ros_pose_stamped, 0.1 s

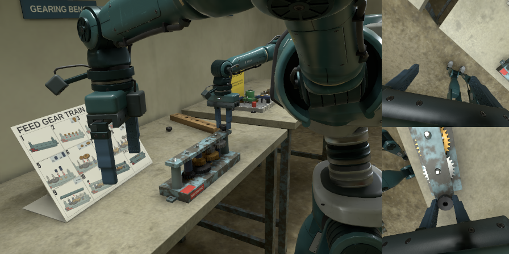R 359 -289 140, 0 0 -100, 96 -28 0, 31. L 370 380 291, 0 0 -100, 19 -98 0, 110. Base. Camera 97 792 492, 32 -90 -30, -94 -32 -6
right_pose: {position: {x: 0.3588, y: -0.2892, z: 0.1402}, orientation: {x: -0.799, y: -0.601, z: 0.003, w: 0.000}}
right_gripper: {position: 0.0308}
left_pose: {position: {x: 0.3696, y: 0.3803, z: 0.2905}, orientation: {x: -0.995, y: -0.098, z: 0.000, w: 0.001}}
left_gripper: {position: 0.1100}
base: {forward: 0.0000, left: 0.0000, turn_left: 0.000}

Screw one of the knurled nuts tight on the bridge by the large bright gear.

right_pose: {position: {x: 0.3589, y: -0.2893, z: 0.1405}, orientation: {x: -0.800, y: -0.599, z: 0.002, w: 0.000}}
right_gripper: {position: 0.0000}
left_pose: {position: {x: 0.3697, y: 0.3803, z: 0.2904}, orientation: {x: -0.995, y: -0.098, z: 0.000, w: 0.001}}
base: {forward: 0.0000, left: -0.0001, turn_left: 0.000}
